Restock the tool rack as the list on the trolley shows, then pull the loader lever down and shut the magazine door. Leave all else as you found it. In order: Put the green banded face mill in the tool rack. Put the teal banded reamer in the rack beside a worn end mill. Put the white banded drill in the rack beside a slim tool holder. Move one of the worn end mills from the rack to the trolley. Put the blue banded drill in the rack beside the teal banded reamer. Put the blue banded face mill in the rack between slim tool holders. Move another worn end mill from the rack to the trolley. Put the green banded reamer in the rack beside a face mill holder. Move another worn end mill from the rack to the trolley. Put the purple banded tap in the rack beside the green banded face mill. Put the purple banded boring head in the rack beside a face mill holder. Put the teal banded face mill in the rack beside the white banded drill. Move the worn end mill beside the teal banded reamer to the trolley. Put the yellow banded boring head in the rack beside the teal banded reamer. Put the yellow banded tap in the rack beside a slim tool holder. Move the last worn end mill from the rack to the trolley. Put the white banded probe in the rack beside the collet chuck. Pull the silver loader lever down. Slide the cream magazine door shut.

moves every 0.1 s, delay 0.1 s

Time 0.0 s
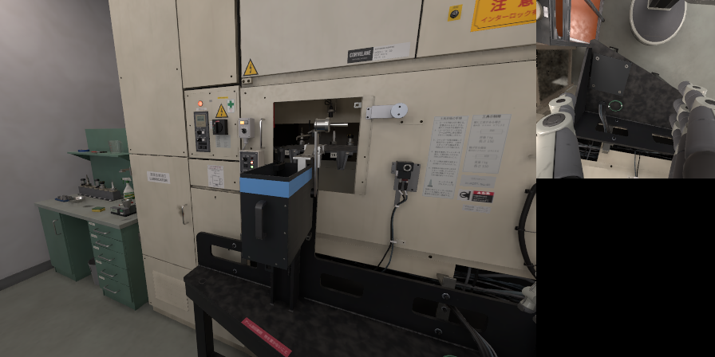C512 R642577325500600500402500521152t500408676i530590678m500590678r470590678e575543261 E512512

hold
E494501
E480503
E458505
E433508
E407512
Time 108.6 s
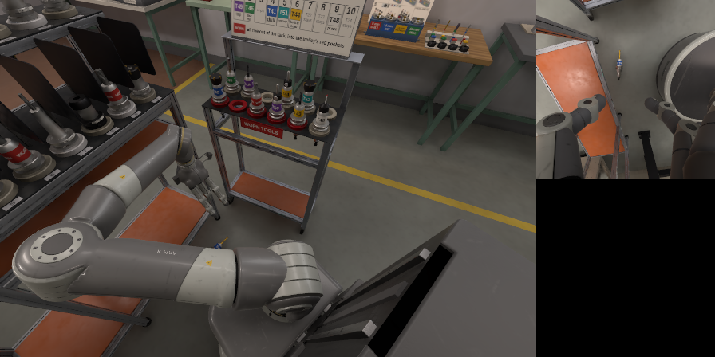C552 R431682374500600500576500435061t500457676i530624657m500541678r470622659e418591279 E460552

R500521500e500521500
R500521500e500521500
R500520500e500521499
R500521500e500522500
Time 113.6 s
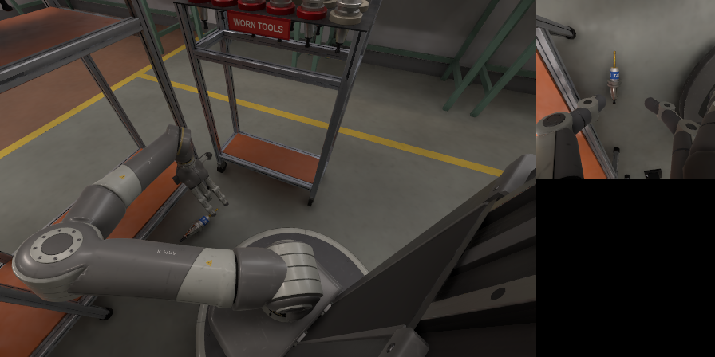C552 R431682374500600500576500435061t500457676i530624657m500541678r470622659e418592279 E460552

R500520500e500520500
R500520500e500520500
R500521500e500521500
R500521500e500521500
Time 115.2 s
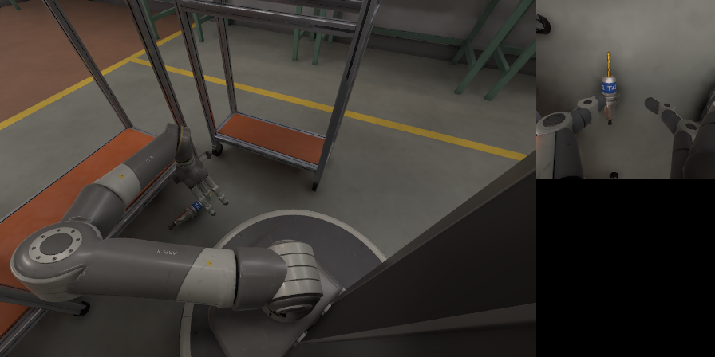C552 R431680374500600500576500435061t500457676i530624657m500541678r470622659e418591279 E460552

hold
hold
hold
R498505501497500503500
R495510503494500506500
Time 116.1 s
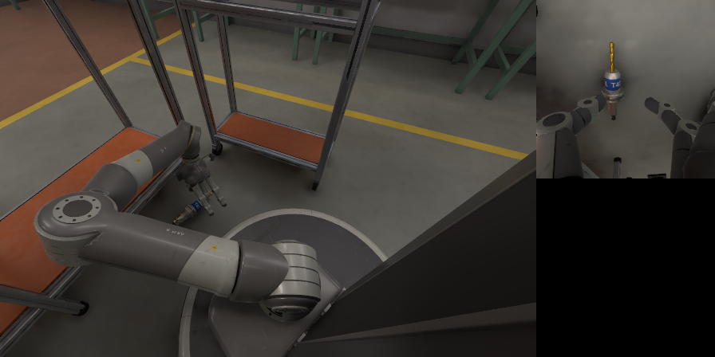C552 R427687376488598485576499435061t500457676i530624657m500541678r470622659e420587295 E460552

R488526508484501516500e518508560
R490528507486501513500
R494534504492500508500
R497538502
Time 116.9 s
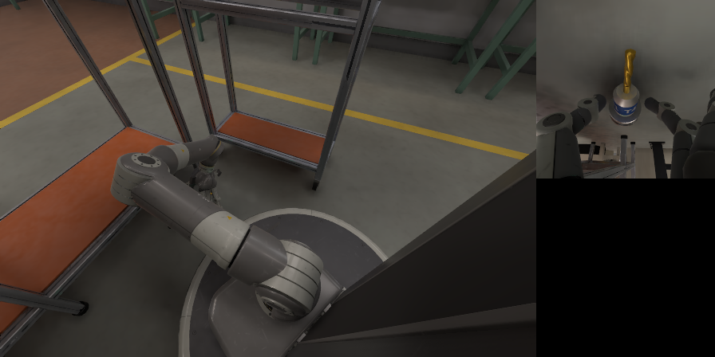C552 R420711380465585460576500435061t500457676i530624657m500541678r470622659e428598326 E460552

R500500500t500512500m500488500r500503497
Rt500512500m500489500
Rt500506498i500498501m500490497r500502498
Rt500514495i500493506m500477491r500499500
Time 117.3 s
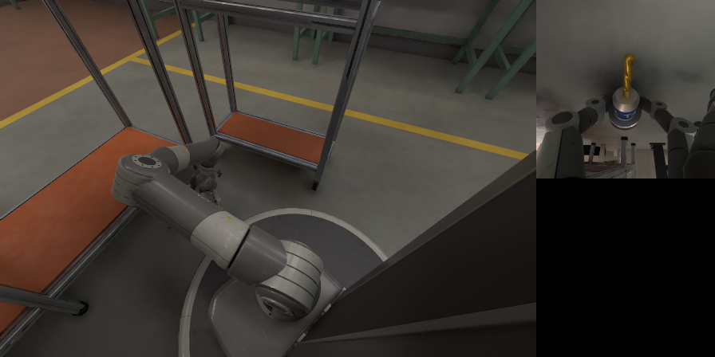C552 R420712380465585460576500434036t500469676i530624657m500529679r470621660e428599326 E460552

Rt500523491i500493506m500463483r500496503
Rt500525490i500492506m500462482r500494505
Rt500526490i500492506m500460482r500495504
Ri500492506r500496503
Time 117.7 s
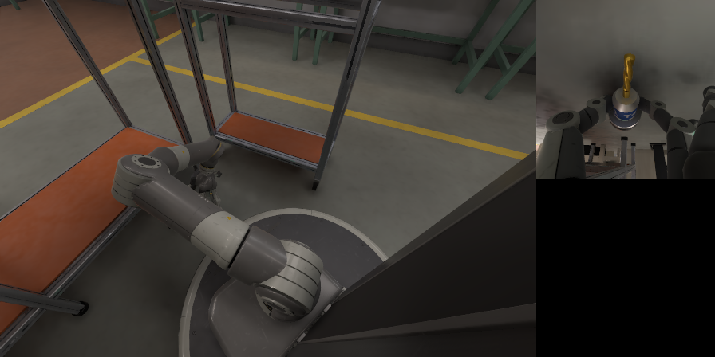C552 R420712379465585460576500434033t500471675i530617663m500527678r470614666e428599326 E460552

Ri500492505
Ri500492505r500497502
Ri500492505
Ri500492505r500498501
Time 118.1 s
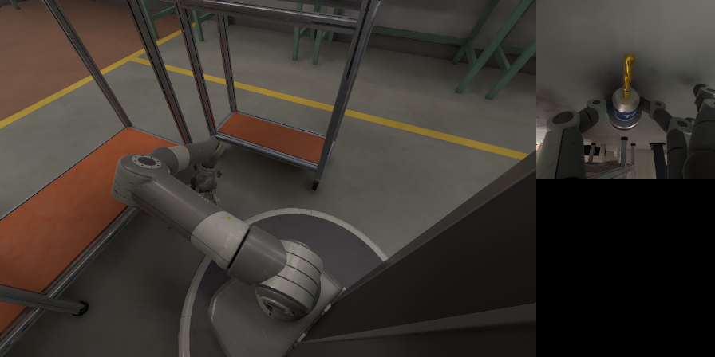C552 R420712379465585460576500435033t500471675i530607670m500527678r470610669e428599326 E460552

Ri500492504
Rr500498501
Ri500496502r500496502
Ri500497501r500496502
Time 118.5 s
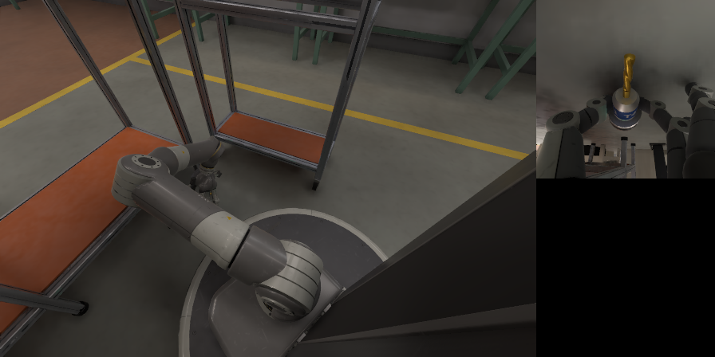C552 R420712379465585460576500435033t500471675i530597675m500527678r470606671e428599326 E460552

Ri500497501r500496502
Rr500495502
hold
Rr500495502
Rr500495502
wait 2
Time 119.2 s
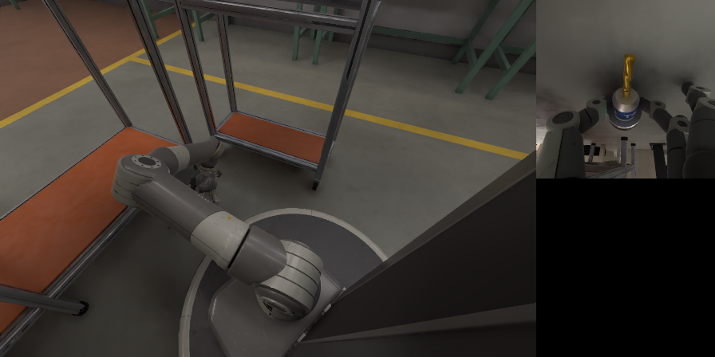C552 R420712379465585460576500435033t500471675i530594676m500527678r470596675e428599326 E460552

R500498500501500499500
R500497500502500498500
R499496500503500497500
R499495499504500497500
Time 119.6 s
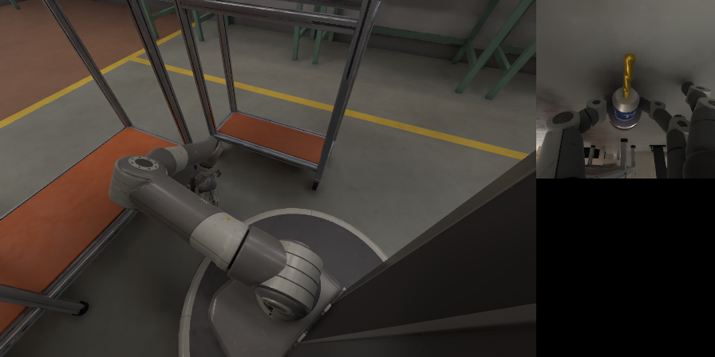C552 R420712379467586462576500435033t500471675i530594676m500527678r470595676e427599324 E460552

R499495499504500497500
R499495499504500496500e492501483
R499495500504500496500
R499495500504500497500
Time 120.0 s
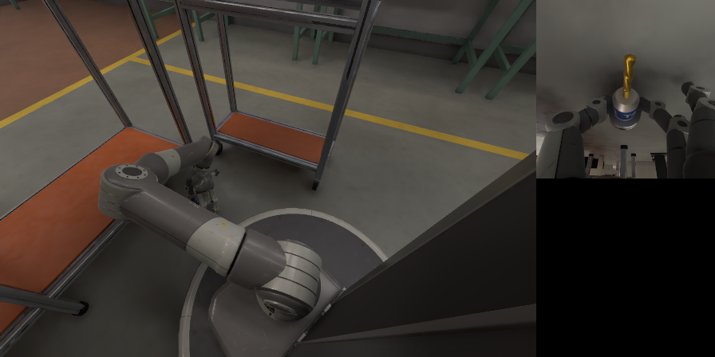C552 R419710379472590467576500435033t500471675i530594676m500527678r470595676e424598318 E460552

R500495500504500497500
R500495499505500496500
R499495499505500496500
R499495500504500497500
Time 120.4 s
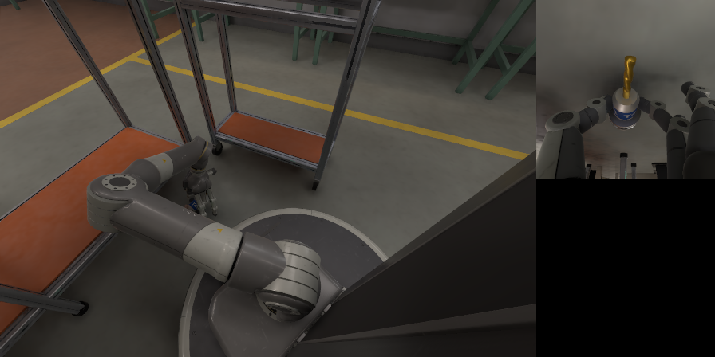C552 R419709378477594474576500435033t500471675i530594676m500527678r470595676e421598311 E460552

R500496500504500497500
R500495500504500496500
R501493501504500496500
R502492503504500497500
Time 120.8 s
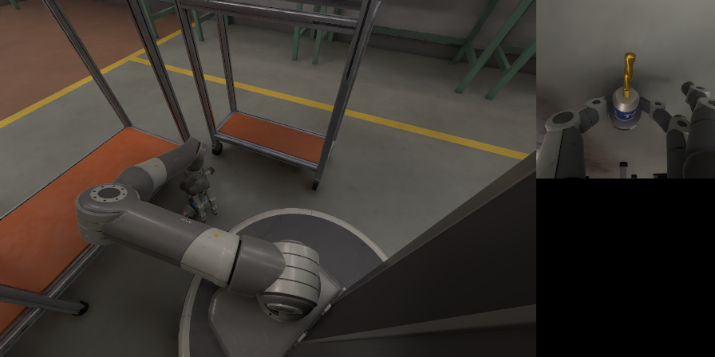C552 R419708378482596480576500435033t500471675i530594676m500527678r470595676e419599305 E460552

R507493509503500498500
R512491514502500498500
R517490518503501498500
R517491520503500498500
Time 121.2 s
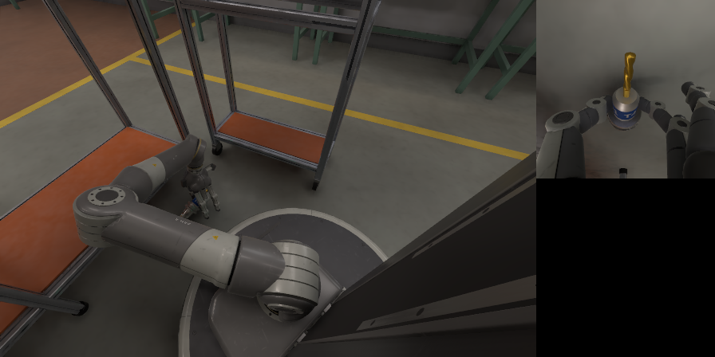C552 R423706383486598484576500435033t500471675i530594676m500527678r470595676e419599304 E460552

R517493520502500497500e502507512
R517493520502500497500e502508512
R517493520503500498500e502505510
R517492519503500498500e503502511
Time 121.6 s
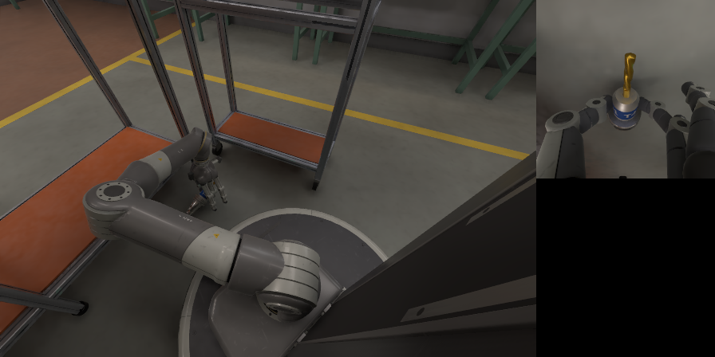C552 R430704391489599487575499434033t500471675i530594676m500527678r470595676e420602308 E460552

R513492515503500498500e503500509
R510493512
R505494506
R502495502501500500500
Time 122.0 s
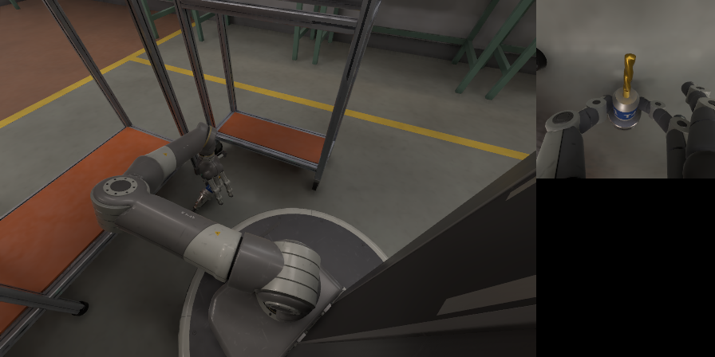C552 R436702397491599490575500434033t500471675i530594676m500527678r470595676e421603313 E460552

hold
hold
hold
R500494501502500498500
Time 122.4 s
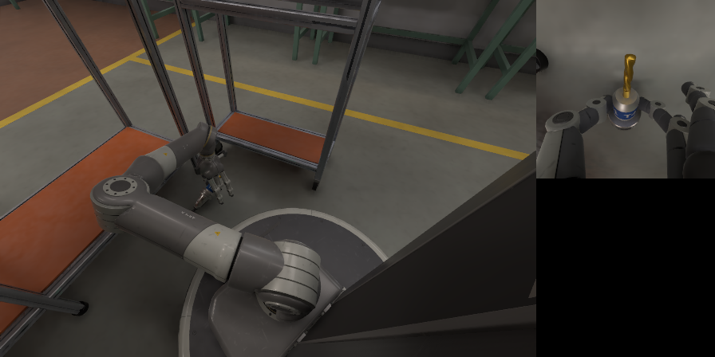C552 R436702397491599491576500434033t500471675i530594676m500527678r470595676e421602313 E460552

R500492501504500496500
R499489499506500495500
R497488496508500494500
R495486494508500493500
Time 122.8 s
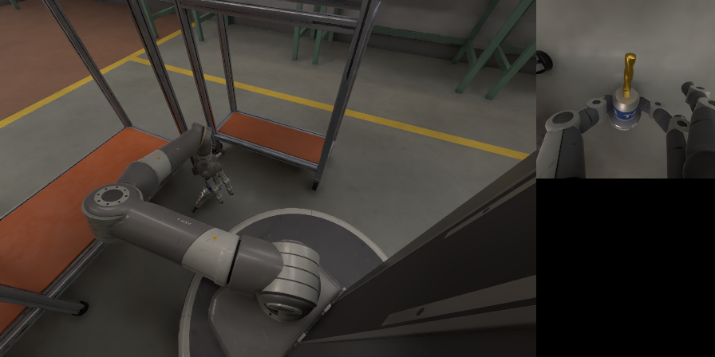C552 R435700397497600498576500435033t500471675i530594676m500527678r470595676e419603307 E460552

R494486493508500492500
R493486492509500492500
R493487492509500493500
R493488491508500493500
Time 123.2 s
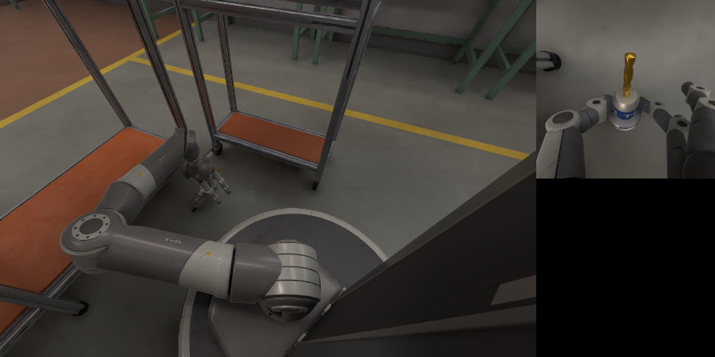C552 R433695395509599511576501435033t500471675i530594676m500527678r470595676e415607293 E460552

R492488491508500492500
R491488491508500492500e498517470
R492490491508500493500
R492490490508500493500
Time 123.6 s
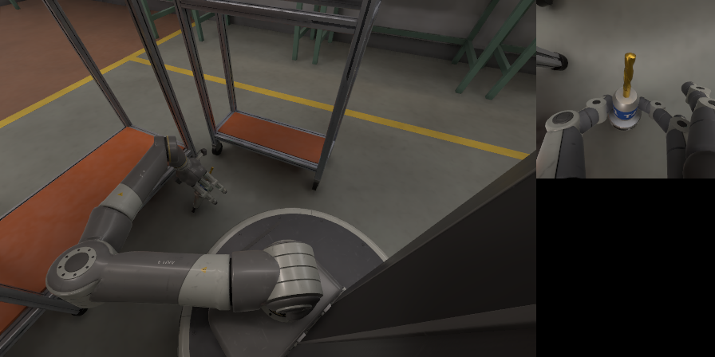C552 R430690391519595523576500435033t500471675i530594676m500527678r470595676e414612279 E460552

R491490489508500493500
R491491490509500493500
R491493490508500492500
R491494490507500493500
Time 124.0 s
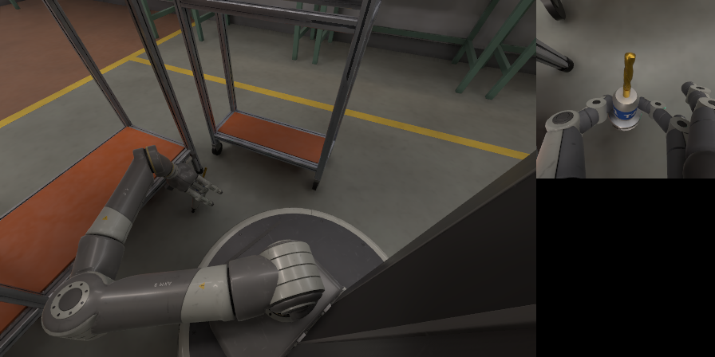C552 R427687387529589535576501435033t500471675i530594676m500527678r470595676e415620266 E460552

R491494490506500495500
R492495490501500499500
R492495490497500502500
R490495489495500504500
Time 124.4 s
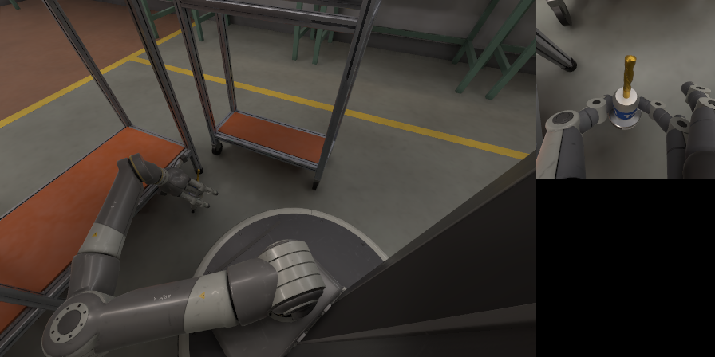C552 R423685383534586539575500434033t500471675i530594676m500527678r470595676e416624259 E460552

R489495488494500505500
R490496488493500506500
R491497490493500505500
R494499493494500505500
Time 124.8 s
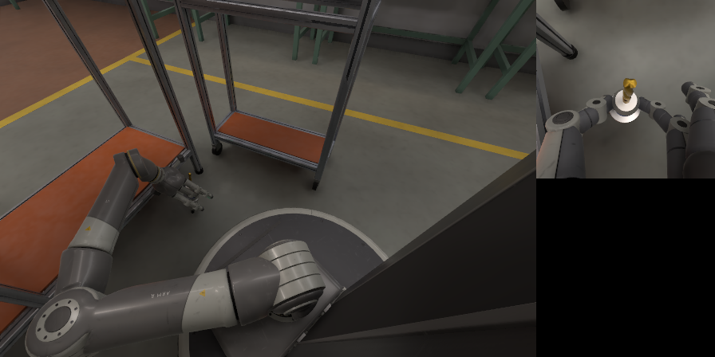C552 R419682378527591532576500434033t500471675i530594676m500527678r470595676e416616259 E460552

R497500496495500504500e499492507
R498501497496500504500e499494507
R498501497496500504500
R497501497496500504500
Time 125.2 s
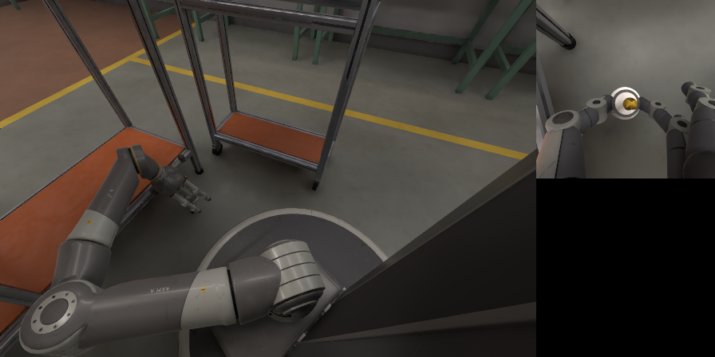C552 R417683377522594526576500435033t500471675i530594676m500527678r470595676e416612261 E460552

R497501497496500503500
R497501497496500503500
R498501497496500504500
R498501498496500504500
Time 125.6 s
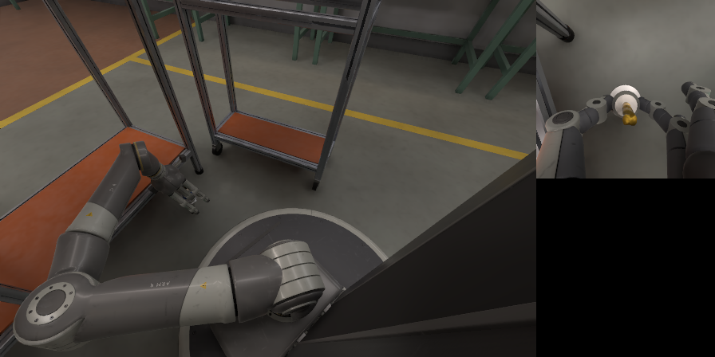C552 R416682375518596521576500435033t500471675i530594676m500527678r470595676e416608263 E460552

R498502498496500504500
R498502498496500503500
R499501498496500503500
R499501499496500504500
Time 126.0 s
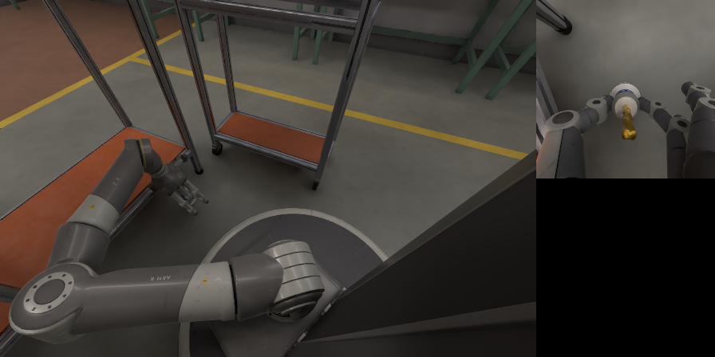C552 R415682374514598516576500435033t500471675i530594676m500527678r470595676e416604266 E460552

R500502500495500505500
R500501500493501507500
R500501500492500508500
R501502501492500507500
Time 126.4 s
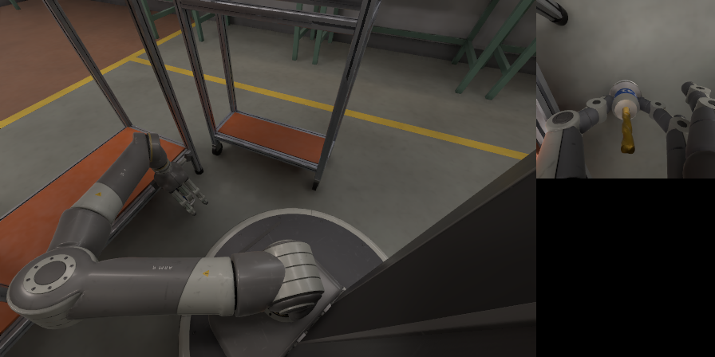C552 R415682374506600507575500434033t500471675i530594676m500527678r470595676e416598270 E460552

R501502500494500505500
R500501500497500503500
hold
hold
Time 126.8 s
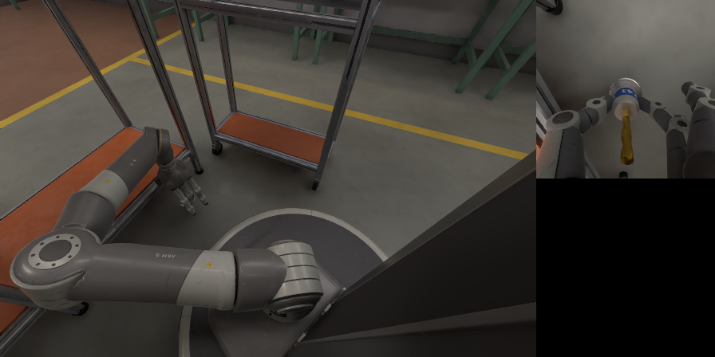C552 R415682374500600501576500434033t500471675i530594676m500527678r470595676e417593277 E460552

hold
R500499500
R500495500
R500486500
R500477501
R500474501m500460480e503490499
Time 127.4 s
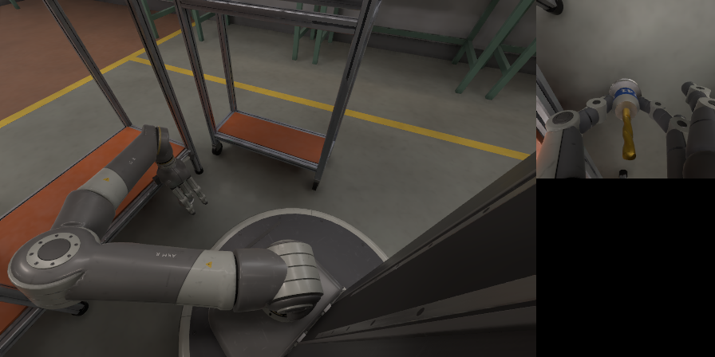C552 R415680373500600500576500435033t500471675i530594676m500527678r470595676e418592276 E460552

R501477501e502493500
R501486500e502494501
Re502495501
R500496500
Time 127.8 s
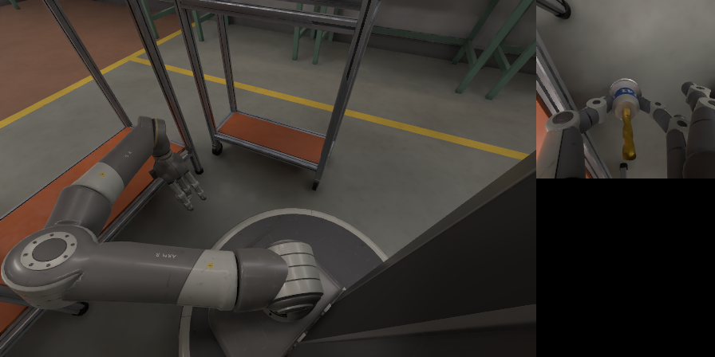C552 R415673374500600500576500434033t500471675i530594676m500527678r470595676e419589276 E460552

hold
R500495500
R502494501
R505491502
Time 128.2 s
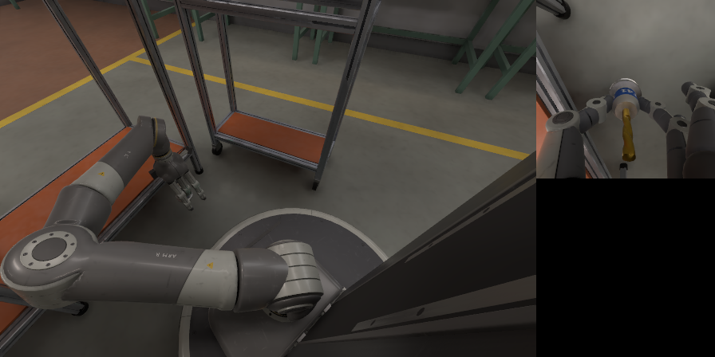C552 R415673374500600500576500434033t500471675i530594676m500527678r470595676e419589276 E460552

R509487503
R512485504
R515482505
R517480506
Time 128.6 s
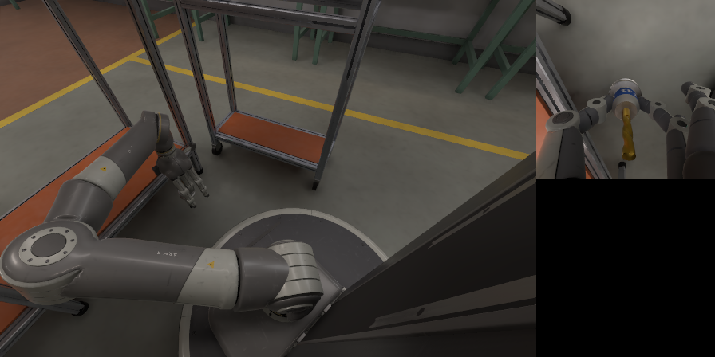C552 R419669375500600500576500434033t500471675i530594676m500527678r470595676e420586277 E460552

R518479507
R518479506
R516481506
R513484505
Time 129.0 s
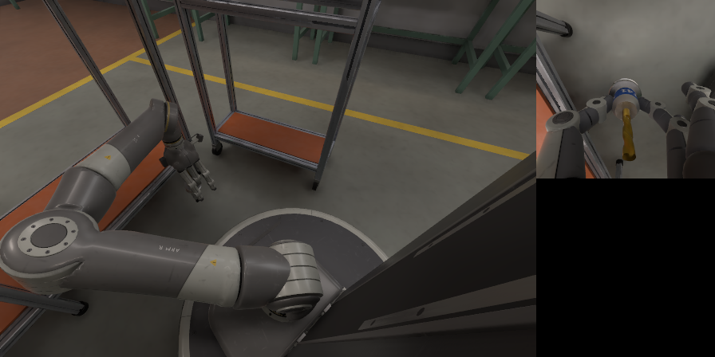C552 R427662378500600500576500434033t500471675i530594676m500527678r470595676e421582279 E460552

R509487504
R507490502
R503493501
R501495500
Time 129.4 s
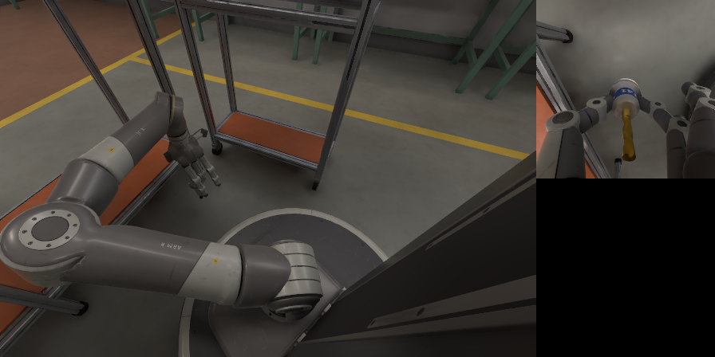C552 R431658379500600500575500434033t500471675i530594676m500527678r470595676e422580281 E460552

hold
hold
hold
hold
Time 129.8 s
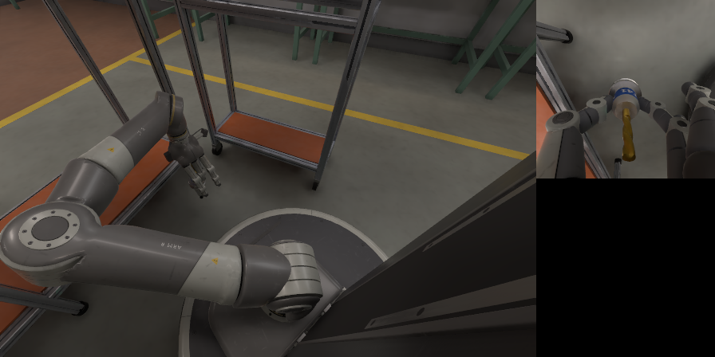C552 R431658379500600500575500434033t500471675i530594676m500527678r470595676e422579281 E460552

hold
R501496500
hold
hold
hold
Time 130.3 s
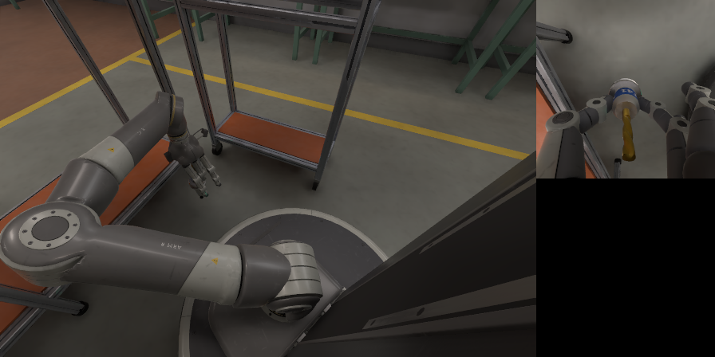C552 R431658379500600500576500434033t500471675i530594676m500527678r470595676e422579281 E460552

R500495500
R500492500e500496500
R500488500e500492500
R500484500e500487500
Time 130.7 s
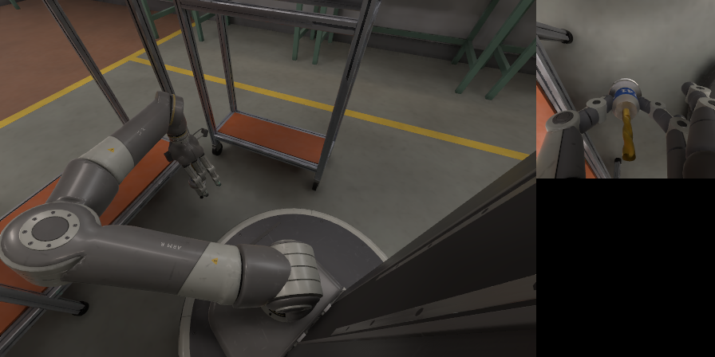C552 R431658379500600500576500434033t500471675i530594676m500527678r470595676e422580281 E460552

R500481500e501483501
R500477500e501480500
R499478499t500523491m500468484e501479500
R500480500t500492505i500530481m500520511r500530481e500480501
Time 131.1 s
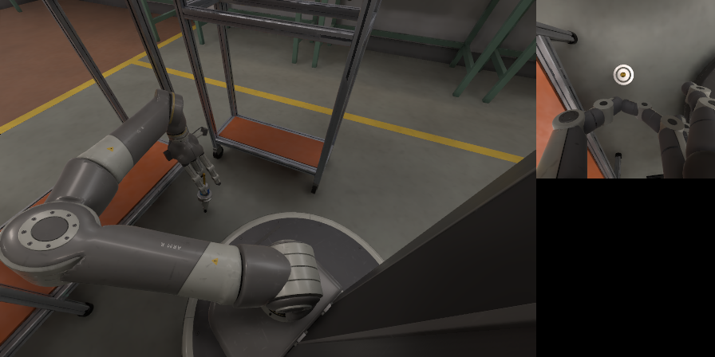C552 R431657379500600501575500434000t500485671i530594676m500502668r470595676e422580281 E460552

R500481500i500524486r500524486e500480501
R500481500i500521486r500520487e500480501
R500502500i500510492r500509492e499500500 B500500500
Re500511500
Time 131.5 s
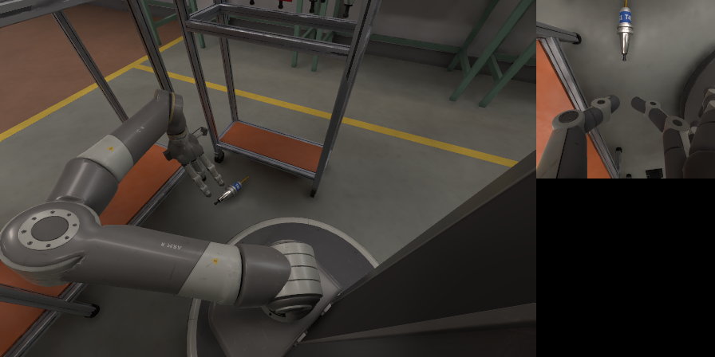C552 R431657380500600501576501434019t500478675i530619661m500520678r470619662e422580281 E460552

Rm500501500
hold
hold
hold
